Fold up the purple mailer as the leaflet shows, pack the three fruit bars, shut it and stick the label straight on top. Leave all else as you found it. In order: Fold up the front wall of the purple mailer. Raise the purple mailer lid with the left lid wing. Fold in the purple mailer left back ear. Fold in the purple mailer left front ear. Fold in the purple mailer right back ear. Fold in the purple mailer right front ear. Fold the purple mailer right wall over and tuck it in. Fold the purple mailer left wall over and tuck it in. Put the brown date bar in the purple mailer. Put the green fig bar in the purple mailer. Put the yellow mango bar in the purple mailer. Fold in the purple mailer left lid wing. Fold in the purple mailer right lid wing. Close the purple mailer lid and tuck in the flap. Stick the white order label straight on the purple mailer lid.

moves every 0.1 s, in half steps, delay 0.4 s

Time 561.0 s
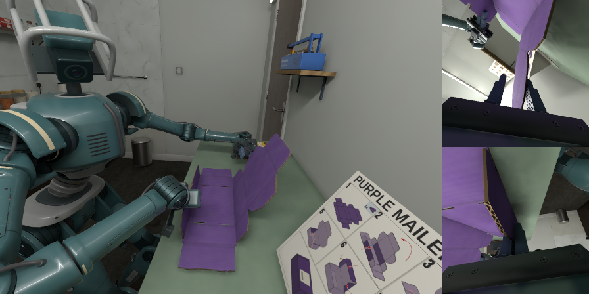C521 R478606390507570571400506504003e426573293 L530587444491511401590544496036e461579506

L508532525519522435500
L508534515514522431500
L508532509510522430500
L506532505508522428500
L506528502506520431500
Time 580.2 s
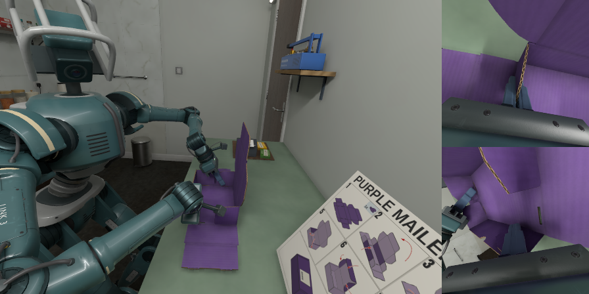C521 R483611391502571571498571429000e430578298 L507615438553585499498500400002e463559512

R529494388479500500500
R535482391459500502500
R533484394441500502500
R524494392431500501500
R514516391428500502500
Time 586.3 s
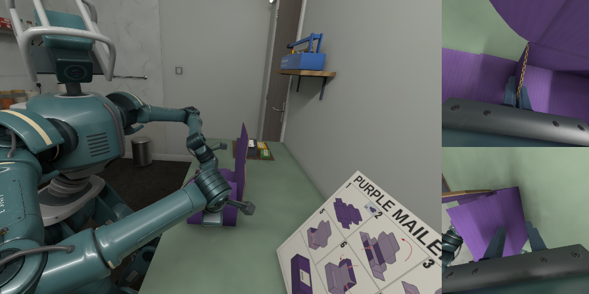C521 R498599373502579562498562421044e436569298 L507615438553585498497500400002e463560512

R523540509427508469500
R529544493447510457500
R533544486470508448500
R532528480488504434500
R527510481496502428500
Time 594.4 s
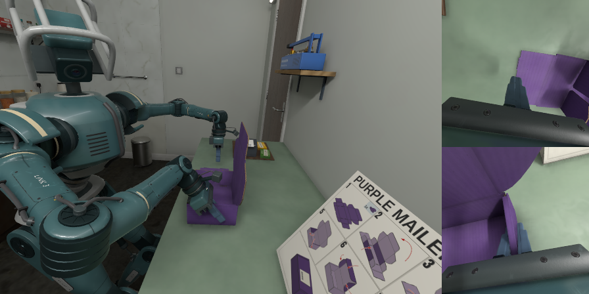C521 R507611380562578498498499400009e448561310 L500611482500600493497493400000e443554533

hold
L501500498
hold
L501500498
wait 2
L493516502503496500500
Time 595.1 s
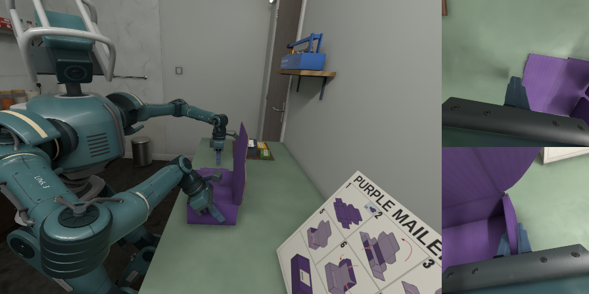C521 R507611380562578498498499400009e448562310 L501613483500600495497495400000e443554533

L486528504504494501500
L487534502507496501500
L493528499507498501500
L499518492
L500512487
L500512479
L501510474
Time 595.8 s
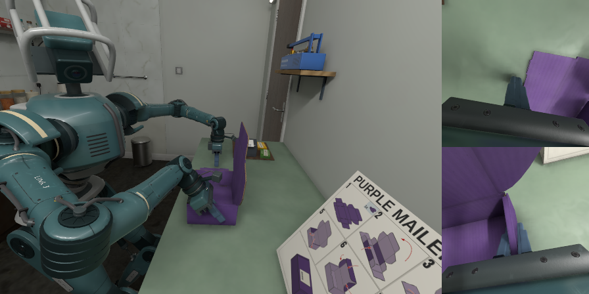C521 R507611380562578498498499400009e448562310 L498617484500600498499498400000e442555533

L500502479
L500494487
L501482490
L502472486
L503466479492500501500
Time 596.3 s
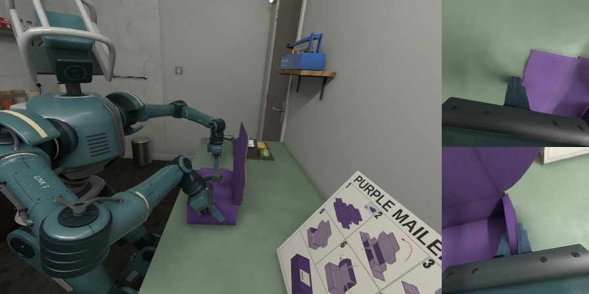C521 R507611380562578498498499400009e448562310 L498618482500600500500500400000e444556532

L501462472483502499500
L501462462469502500500
L501468453453502499500
L500482448436502501500
L500498448425502502500
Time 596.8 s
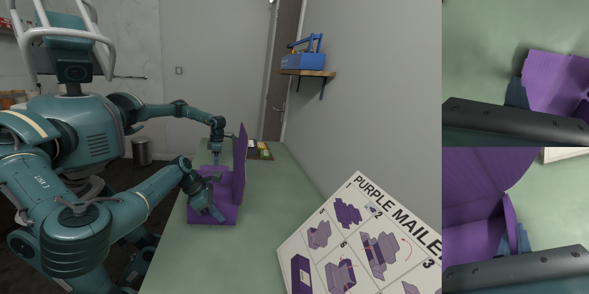C521 R507611380562578498498499400009e448562310 L498613480500600500501500400000e444554532

L504514459436500501500
L504524467453500499500
L502536476473500501500
L501542483487500500500
L500548487
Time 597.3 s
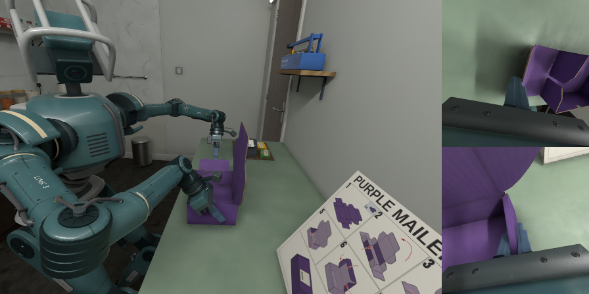C521 R507611380562578499498499400009e448562310 L498606471499591458500458409000e437555536

L502538488
L503502500
L501480498
L502466491e503486500
L503460481e507484498
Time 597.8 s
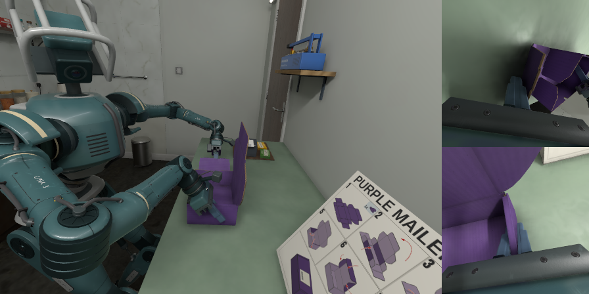C521 R507611380562578499498500400009e448562310 L498615466500579438500438421000e434559537

L501458474
L501464472
L501478480
hold
hold
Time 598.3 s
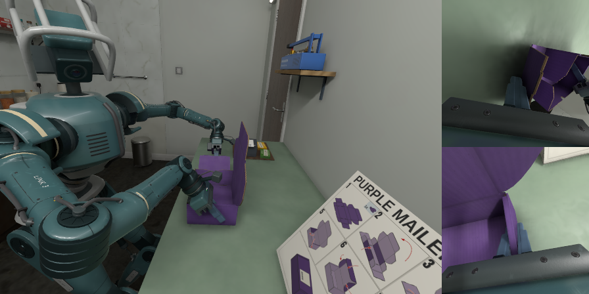C521 R507611380562578499498500400009e448561310 L498610464500579438500438421000e435557537

hold
L501492480499500502540
L498482462499500502540
L496478452500500500540
L495486451502500501539
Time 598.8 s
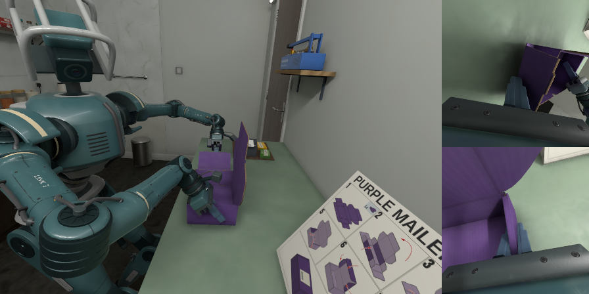C521 R507611380562578499498499400009e448561310 L498604460500579439500439421000e436556536

L494496448
L494502445502502501500
L494506445507502501500
L497506445517502501500
L499512452541502498500
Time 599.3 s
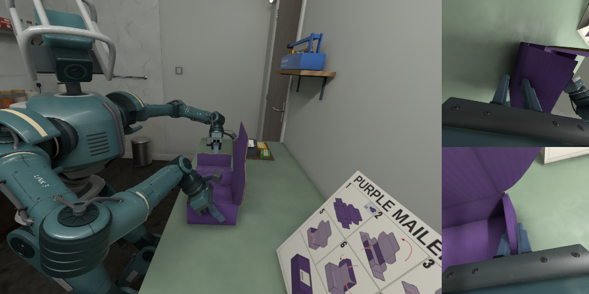C521 R507611380562578499499499400009e448561310 L498600453501579438500438421029e440556534

L502522457563500494500e589472421
L514534475575494480500e585462415
L525540492573490467500e570470418
L533544507552490455500
L536542513530492447500
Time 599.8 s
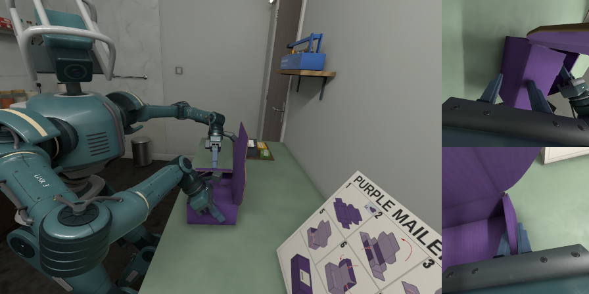C521 R507611380562578499499499400009e448561310 L497600440500586449499449414050e451556526

L533532520513496435500
L528512519506498429500
L517500511500500450500
hold
hold
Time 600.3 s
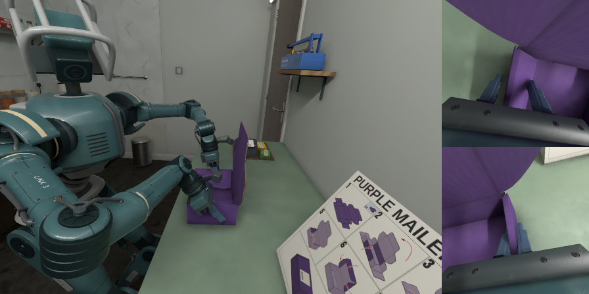C521 R507611380562578499499499400009e448562310 L502609437531595498500498400050e465551511

hold
L504500501500500500460
L504500501500500500460
L504502501500500500460
L505502504503498500460
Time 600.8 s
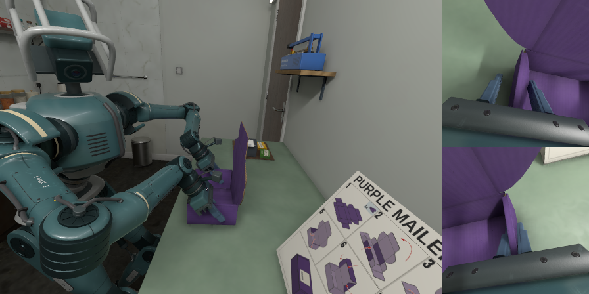C521 R507611380562578499499500400009e448562310 L505610440561579500500500400050e463555513

L505502510503498500500
hold
hold
hold
hold
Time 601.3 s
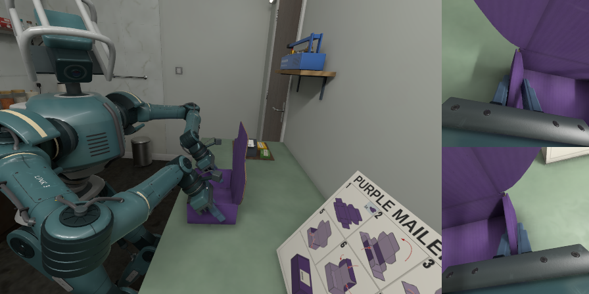C521 R507611381562578499499500400009e448562310 L505610438561579498499498400024e463555513

hold
L502508501505502497509
L502510504512502495500
L502510504515502495500
R502522494501502493500 L502508504517500496500
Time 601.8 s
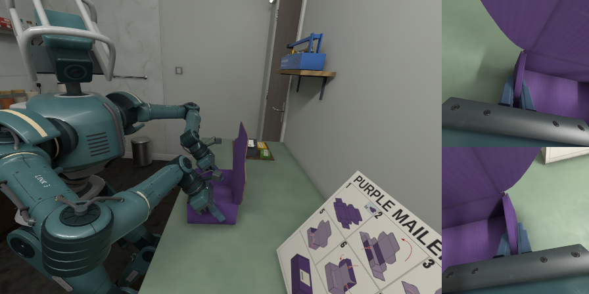C521 R507611381562578499499500400009e448562310 L505609440562579500501500400009e463554513

L500510503517500499500
L500516506516500500500
L500520506511500499500
L500524506
L500528506504498501500
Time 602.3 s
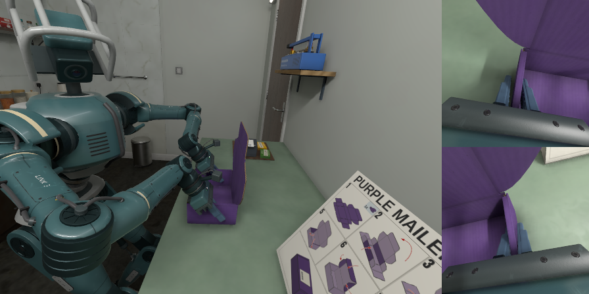C521 R507611381562578499499500400009e448562310 L505611441564576508500511401019e465555510

L500530506
L500534506
L500538506
L500538506
L502540507
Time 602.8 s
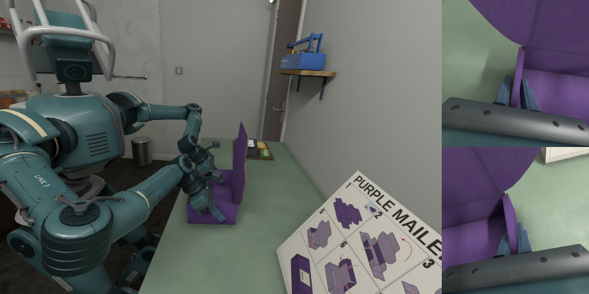C521 R507611381562578499499500400009e448562310 L505611441564576511499515401019e467555508

hold
hold
hold
R502522494501502493525 L503536505505496494516
hold
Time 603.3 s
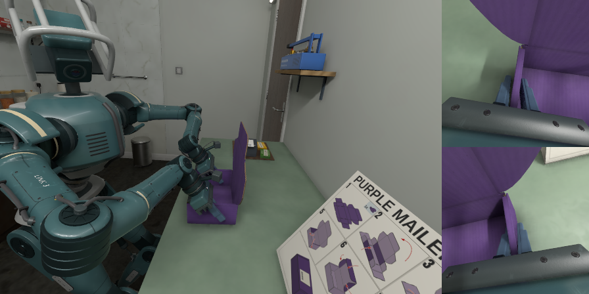C521 R507611381562578499499500400009e448562311 L505612441563577511498515401018e467555508

L503536505504498493500
hold
R501524496
R501524496501500496500
L505536504
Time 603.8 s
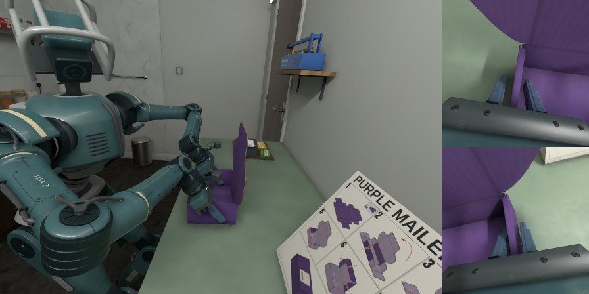C521 R507611381563578499498500400024e448562310 L505612441562578511498516401034e467555508

hold
R501516496 L503526505
R498498496 L502508504
R491472495 L495482503499498492500
R481442497 L483448501495498490500
R463418500501498498500 L467416498484498494500
R442412503500496506500 L447404497472500502500
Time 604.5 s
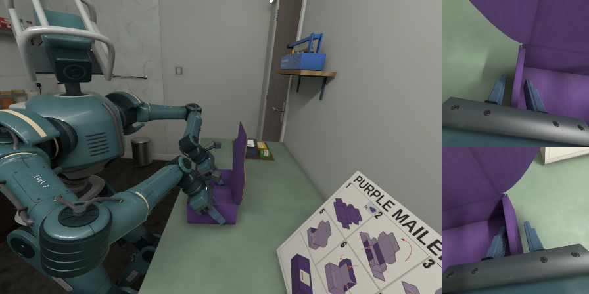C521 R507611381563578499498500400034e448562310 L505612441561578511498516401034e467555508

R437418481502494513500 L442412519467502511500
R446432443507492519500 L449428557472506518500
R462452409513490524500 L460448590481510523500
R474470391516490524500 L472468607486510525500
R484482410514492520500 L482484589492508522500
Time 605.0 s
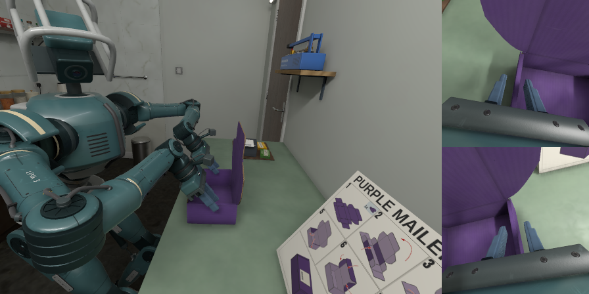C521 R499596380562578500499501400034e447554307 L498597441562578504500505400034e463549514

R492494454 L492494546
R499500489
L502504501500500500500
hold
hold
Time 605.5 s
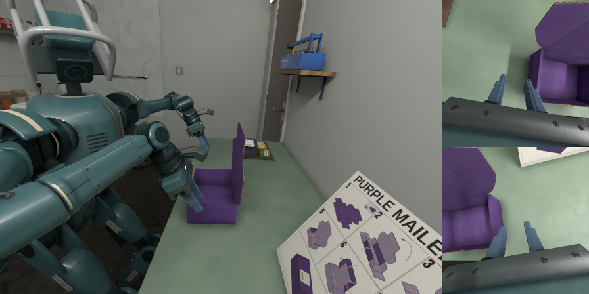C521 R489584360546588513506512401034e427549288 L489585461546588486494488401034e434546538

hold
hold
R500502497
L499502502
hold
hold
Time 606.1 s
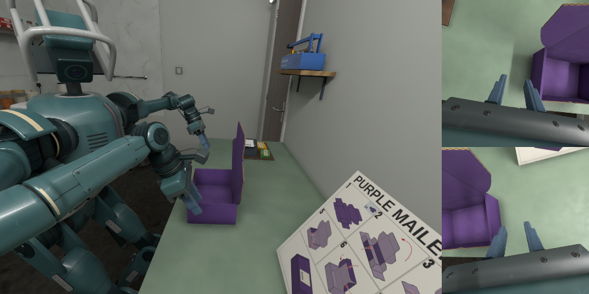C521 R489583358545588514506513401034e425549288 L488585463545588486494487401034e432546538

hold
B499501499
B498504494
B495508488
B492513481
B489518475
B487522469
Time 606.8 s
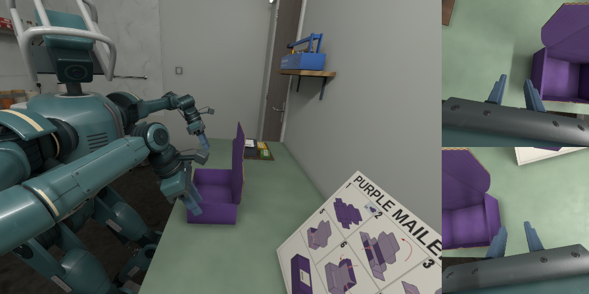C521 R489584358545588514506513401034e425549288 L488585463545588486494487401034e432546539

B485526464
B483529459
L500500500 B482532455
B480535451
B479537448
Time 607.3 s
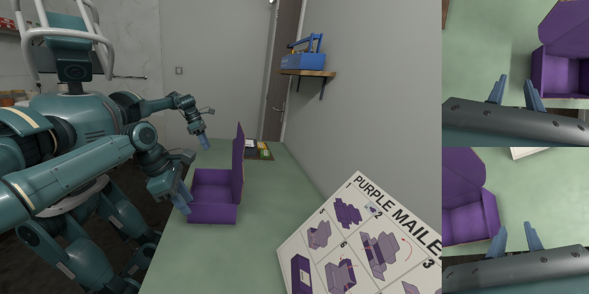C521 R481584358546588511499513401034e412549292 L488585463544588482486487402034e438546542

B478539446
B478540444
B477541443
B477540443
B478540444
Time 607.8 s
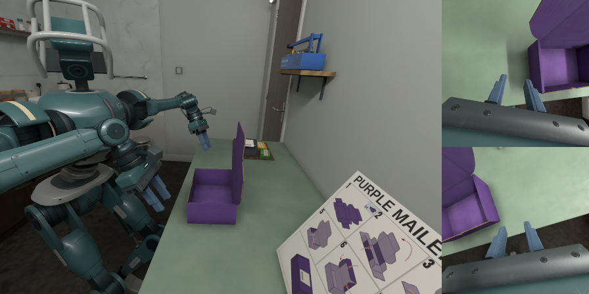C521 R464584360547588503482513402034e385549307 L489585463540588475470487405034e452546549

B479539445
B479537448
B480535451
B481532455
B483529459
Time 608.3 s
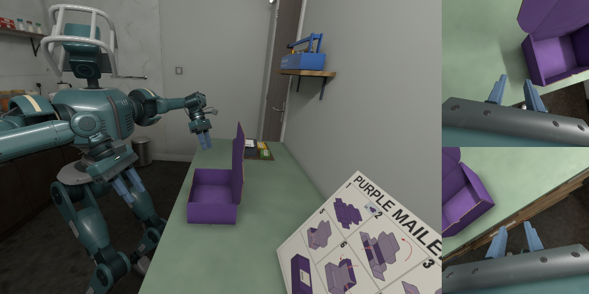C521 R444584367547588493463513408034e356549332 L489585463534588468451487414034e471546555

B485526463
B488522468
B490518475
R501502498 B492514481
B494509487
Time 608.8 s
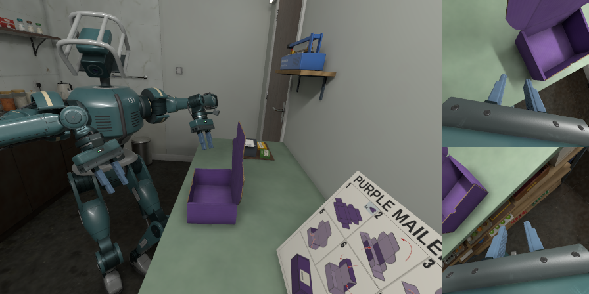C521 R428584376545588485447513416034e335549356 L489585462528588462437487423034e487546556

hold
hold
hold
hold
hold
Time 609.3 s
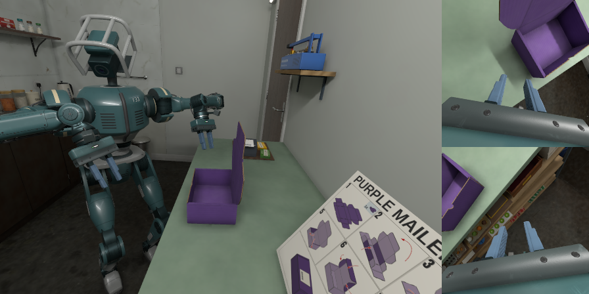C521 R421584382543588481440513421034e327549370 L489585462525588460431487429034e496546556

L516500534497470513534
L532500567494440526500
L542498583491426532500
L540498579493426530500
L539498575492426528500
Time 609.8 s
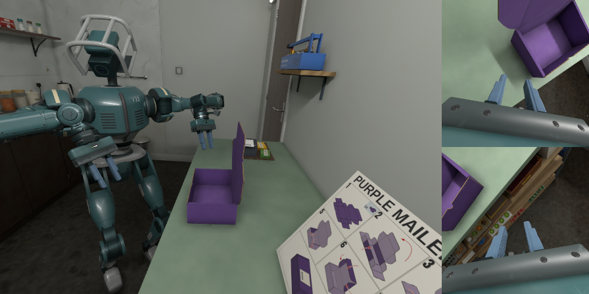C521 R421584382543588481440513421034e327549370 L489585462525588460431487429034e496546556

L537496571491426526500
L538496566489424525500
L538498564491424523500
L536498562489424522500
L535496561487424521500e470508529
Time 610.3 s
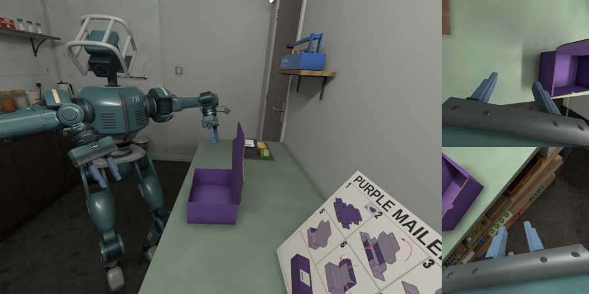C521 R421584382543588481440513421034e326549370 L498584481524592469489471405068e486547572

L534496558487422521500e474508525
L536498554487424518500e476506519
L534500553487424518500e474502518
L533500554487424518500e476504516
L532498551486422517500e480504514
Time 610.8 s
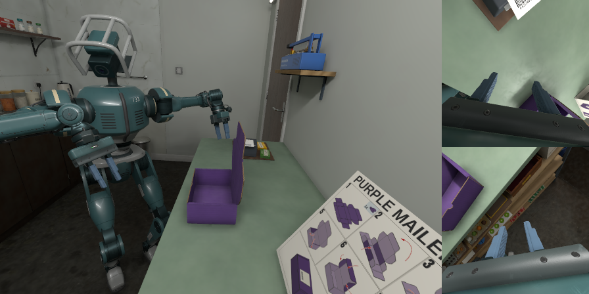C521 R421584382543588481440513421034e326549370 L508584498524594476557466425068e476548582

L531500550486422517500e481504513
L531502547486422517500e485502511
L529502546484422515500e485504508
L529504546484422515500
L529504546484424515500
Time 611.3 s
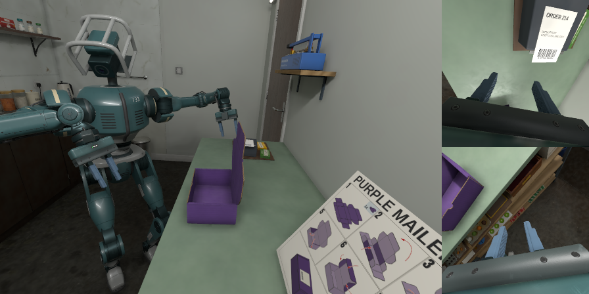C521 R421584382543588481440513421034e327549370 L517583512523595481595474485068e470549587

L529504543484424515500
L529504543484422515500
L529506543484422515500e495502503
L527508542484422515500e496504502
L526510540484424515500e495504503
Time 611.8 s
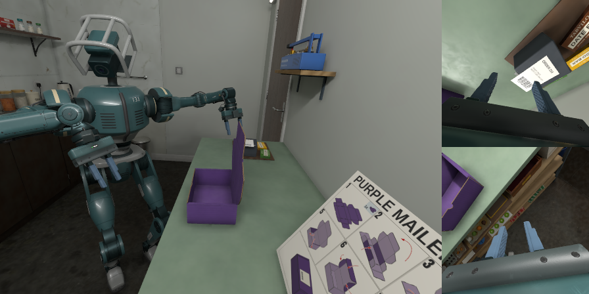C521 R421584382543588481440513421034e326549370 L524584524522596484584490554068e466550589

L526510540484424515500e495500503
L523512541484422515500e495498503
L522514539484422515500e496500502
L522516539484422515500e500502500
L524516539484424518500e500502500
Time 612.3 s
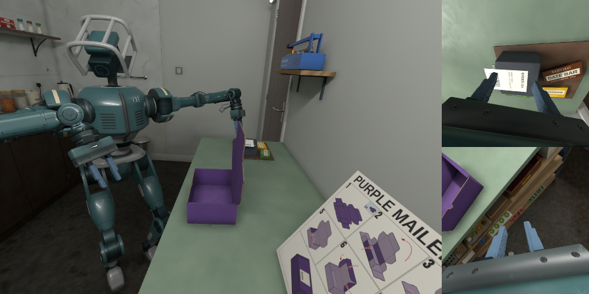C521 R421584382543588481440513421034e326549370 L532585535520597484529510595068e464550590

L523516538484424518500e505502497
L523518538484424518500
L521520537486422517500
L520522538484422518500
L519522537486424520500
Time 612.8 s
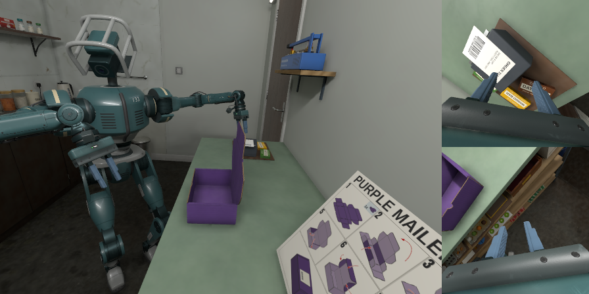C521 R421584382543588481440513421034e326549370 L538589546517597483459522588068e464550591

L520524538486424520500e511500493
L520526538486424520500e511506493
L519526537485424521500
L517528536486424522500
L516526534487430521500
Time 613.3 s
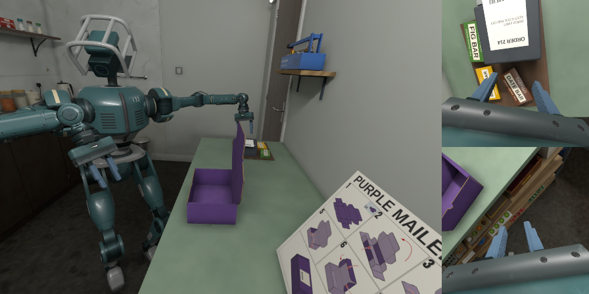C521 R421584382543588481440513421034e326549370 L543594556514597481409520537068e465549590

L510518522491454513500
hold
L500500500
hold
hold
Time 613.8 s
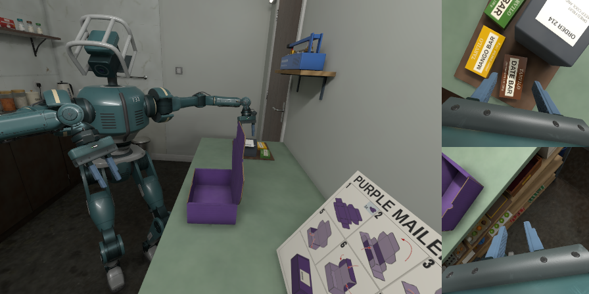C521 R421584382543588481440513421034e326549370 L548601565510597477405502470068e468550588

hold
L500498500
hold
hold
L498500499
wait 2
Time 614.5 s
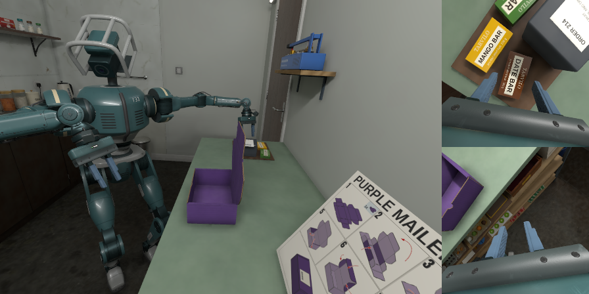C521 R421584382543588481440513421034e326549370 L548602566510596476407500462068e468549588

L502526501500508500500
L502550501500516500500
L502552501
L502538501500504500500e504510495
L500530500
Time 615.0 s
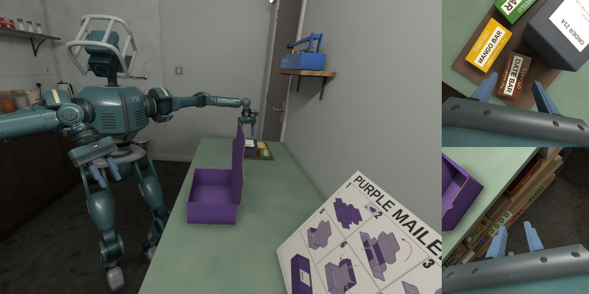C521 R421584382543588481440513421034e326549370 L548602566510596476407500463068e468549588

L500524500
L500514500
L500504500
hold
hold
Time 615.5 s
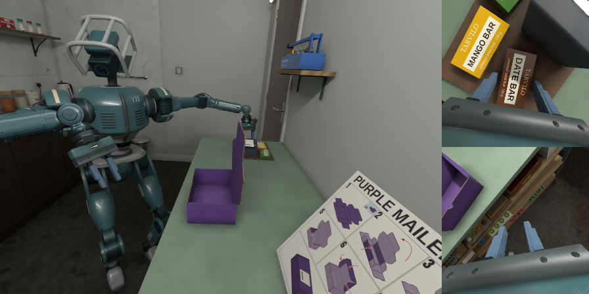C521 R421584382543588481440513421034e326549370 L548613566508596475405500469068e470551587

L500500500500500500497
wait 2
L500500500500500500497
hold
L500500500500500500497
hold
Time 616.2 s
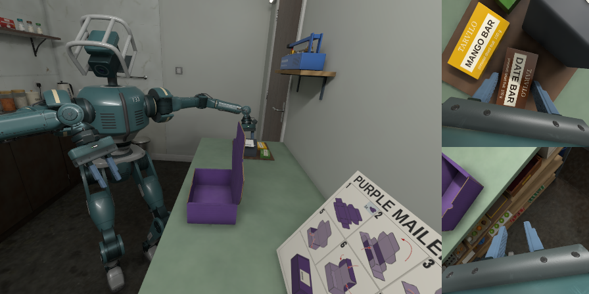C521 R421584382543588481440513421034e326549370 L548615567508596475405500469065e470551587

L500500500500500500497
hold
L500500500500500500497
hold
hold
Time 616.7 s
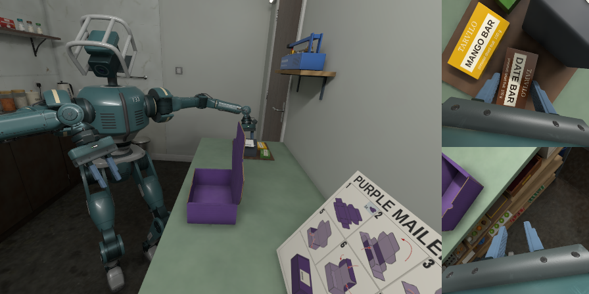C521 R421584382543588481440513421034e326549370 L548615567508597475405500469059e470551587

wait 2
L500480500
L502458501501506498500
L513442503501528493500
L525440505499552486500
L531448503497568482500
L529458503498574480500
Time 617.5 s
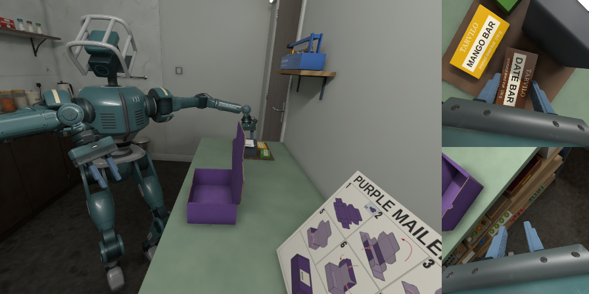C521 R421584382543588481440513421034e326549370 L548612566508596475405500470056e470551587

L518462497497578479500
L506460490497580476500
L497460476498578475500
L493460462499578473500e498504499
L489462451501576472500e496506502
